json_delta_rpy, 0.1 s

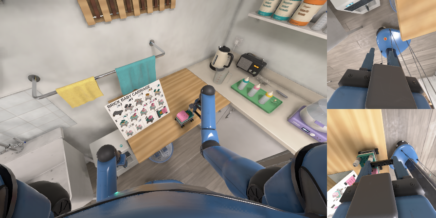R 567 -282 137, 0 1 -100, -86 -51 0, 63. L 264 234 91, 0 0 -100, 0 -100 0, 40. Base. Head -3 54. Camera 103 -5 840, 59 -3 -80, -5 -100 0

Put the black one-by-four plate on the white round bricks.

{"right": {"position": {"x": -0.3, "y": 0.4, "z": -1.3}, "grip": 0.57}}
